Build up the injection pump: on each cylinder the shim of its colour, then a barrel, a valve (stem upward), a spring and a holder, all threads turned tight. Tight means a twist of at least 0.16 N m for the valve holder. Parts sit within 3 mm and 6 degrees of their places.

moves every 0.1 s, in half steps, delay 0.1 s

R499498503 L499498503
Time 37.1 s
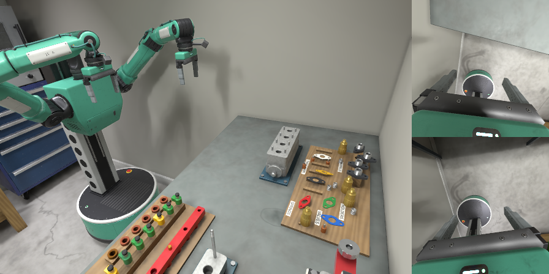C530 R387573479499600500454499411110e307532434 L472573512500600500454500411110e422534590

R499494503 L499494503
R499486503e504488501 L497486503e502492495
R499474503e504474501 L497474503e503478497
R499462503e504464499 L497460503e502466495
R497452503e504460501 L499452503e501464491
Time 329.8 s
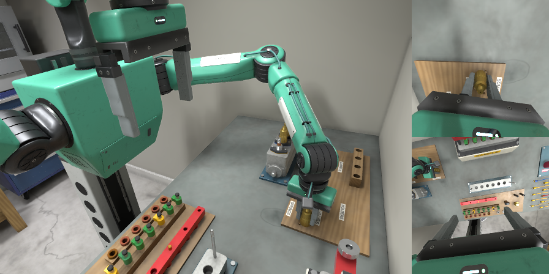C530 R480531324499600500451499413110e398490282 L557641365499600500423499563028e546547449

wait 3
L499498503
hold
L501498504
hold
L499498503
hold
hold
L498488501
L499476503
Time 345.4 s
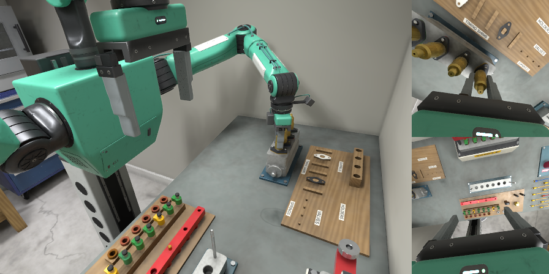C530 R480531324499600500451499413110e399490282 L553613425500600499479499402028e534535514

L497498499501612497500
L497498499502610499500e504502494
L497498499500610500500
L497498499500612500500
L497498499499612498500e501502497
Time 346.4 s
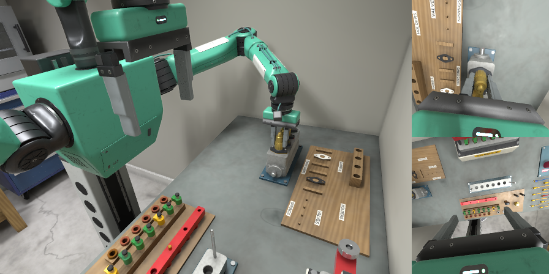C530 R480531324499600500451499413110e399491282 L553614425500600500423500564028e535537515

L496498499500612500500
L496498499499612498500
L496498499499612498500e501502497
L496498501500612500500
L496498501500612500500
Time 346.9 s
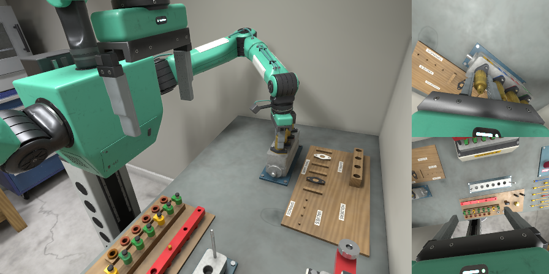C530 R480531324499600500451499413110e399491282 L553614425500600500515500599028e535538515

L497498499500612500500e502504499
L497498499502612499500
L497498499501604497510
L498498501500566500509
hold
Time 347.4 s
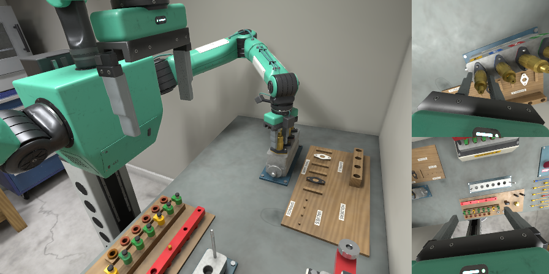C530 R480531324499600500451499413110e399491282 L553614425501600500590500543038e535539515

L498498501498504501500
L497498499500492500500e501492497
L497498499500454500500e502494495
L497496499500412500500
L496500501500392500500e501496497
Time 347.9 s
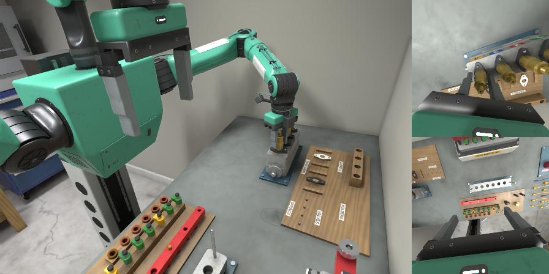C530 R480531324499600500451499413110e399490282 L553614425500600500581500559037e535539515

L498498501500390500500
L498498501500388500500e501496497
L498498501500388500500
L498498501500388500500e501496497
L498498501500390500500
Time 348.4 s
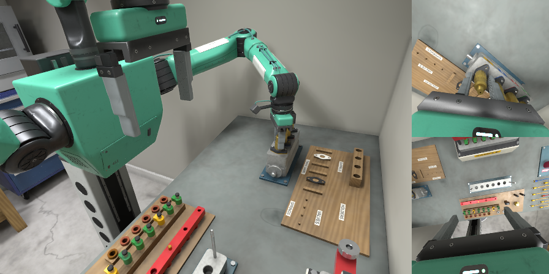C530 R480531324499600500451499413110e399491282 L553614425500600500492500600037e535538515

L498498501500388500500e502492493
L498498501500388500500
L497498499500388500500
L497498499500388500500e502496495
L498498501500390500500
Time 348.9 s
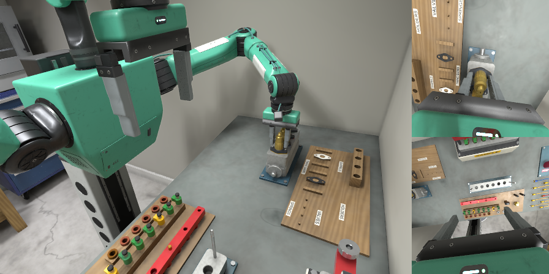C530 R480531324499600500451499413110e399491282 L553614425500600500410500545037e535537515

L498498501500388500500e501494497
L498498501498388501500
L498498501498388501500e501492496
L496498501500388500500
L497498499500390500500
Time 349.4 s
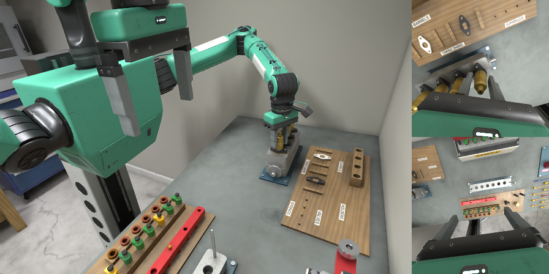C530 R480531324499600500451499413110e399490282 L553614425500600499416500446037e535536515

L497498499500390500500e502496495
L498498501500388500500
L498496501500388500500e501492496
L496498501498388501500
L498498501498388501500e501494496
